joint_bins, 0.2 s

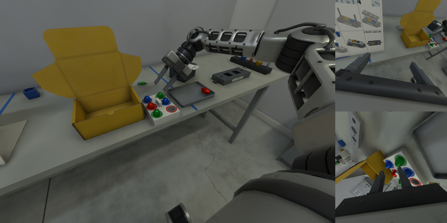R joints 106 55 -109 79 -38 70 35, 514 -223 87, 4 70 -72, -38 -65 -66, 36. L joints -26 62 85 138 -68 91 7, 284 336 218, 72 -38 -58, -45 -89 2, 110. Torso joints 256. Base. Head -28 42. Camera 114 -39 336, 66 -35 -67, -47 -88 0

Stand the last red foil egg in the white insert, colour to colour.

118 131 143 130 119 130 57 98 128 128 128 128 128 128 128 255 128 128 128 128 128 128
